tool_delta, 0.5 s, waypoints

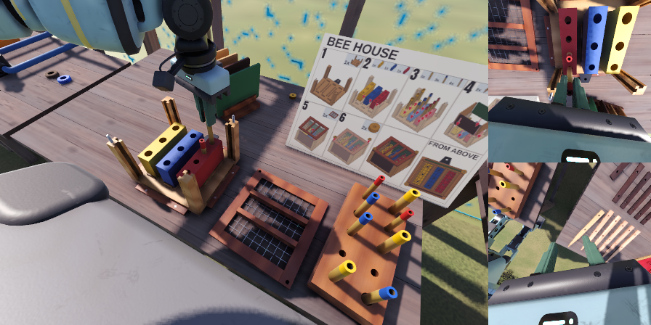R 475 177 26, 0 100 0, 96 0 27, 48. L -81 312 374, 1 100 0, -73 0 68, 11. Base. Head 29 52. Camera 479, 0 78 62, 100 0 0

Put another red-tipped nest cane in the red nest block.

R500500500 L500500549500500500496 B500500500
